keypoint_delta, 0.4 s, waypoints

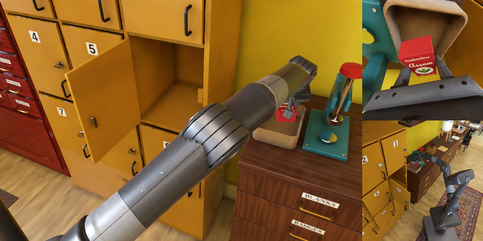R 341 612 817, 10 88 47, -99 7 8, 60. Camera 811, -2 63 77, 100 3 0

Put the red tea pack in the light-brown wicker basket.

R497516502491501498511499499
